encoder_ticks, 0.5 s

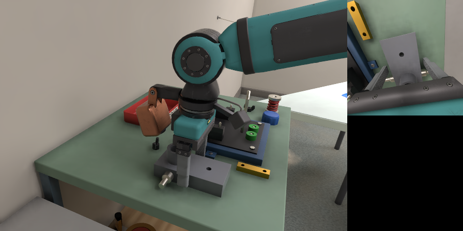R joints -21 10 97 0 73 6, 697 251 876, 0 0 -100, -27 96 0, 93. Camera 467 611 1190, 56 -71 -43, -77 -63 4
1803,2157,3155,2050,2879,2114,93

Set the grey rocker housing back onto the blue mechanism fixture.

1803,2158,3160,2049,2873,2120,60
